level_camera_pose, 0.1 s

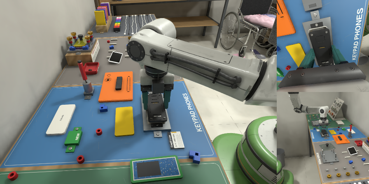R 42 368 414, 0 100 0, 100 0 3, 57. Base. Camera 1208, -3 61 79, 100 4 0
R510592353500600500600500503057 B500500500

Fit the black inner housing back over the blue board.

R510592354500600500600500503047
